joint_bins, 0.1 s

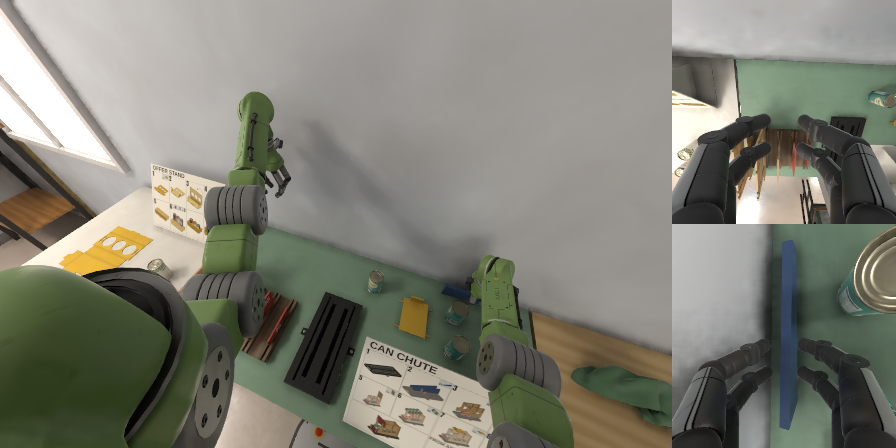R joints 5 29 23 26 152 70 -23, 690 -283 68, 32 -16 -94, -95 -5 -31, 29, tips 18 -22 147, 18 23 146, -18 23 146, -18 -22 147. L joints 26 52 42 16 54 -140 119, 623 458 374, 0 0 -100, 1 -100 0, 29, tips 18 22 146, 18 -23 146, -18 -23 146, -18 23 146. Torso joints 833. Base. Camera 109 31 880, 64 26 -73, 37 -93 0

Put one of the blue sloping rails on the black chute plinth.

128 135 117 124 130 118 133 54 128 130 128 128 127 127 128 127 127 128 132 128 128 127 129 128 128 128 128 59 128 128 128 128 128 128 128 128 128 128 128 128 128 128 128 128
